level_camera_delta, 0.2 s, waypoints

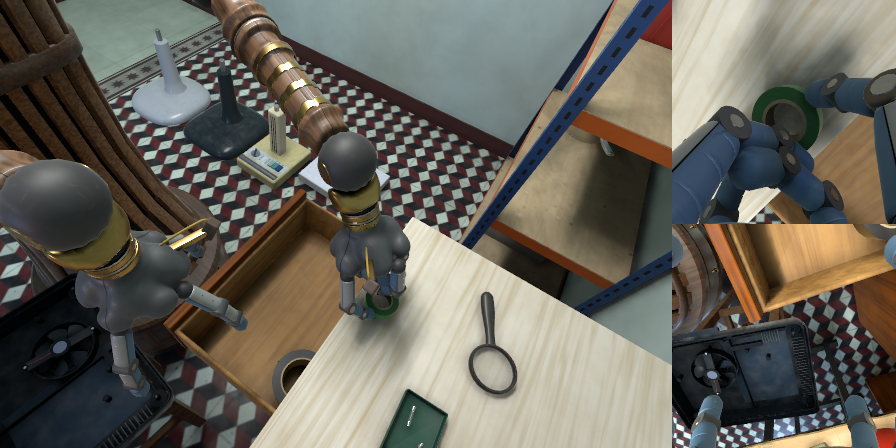R -204 561 207, 6 100 3, -14 4 -99, 195, tips 0 -110 179, 109 0 179, 0 109 179, -109 0 179. L 144 610 266, 33 89 -32, -69 0 -72, 54, tips 0 38 178, -17 0 140, 0 -36 180, 26 0 110. Camera 808, 8 82 57, 100 -10 0

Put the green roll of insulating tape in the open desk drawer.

R500500499500500500500 L480470510499500499485t500489495i492500488m500515494r501500505
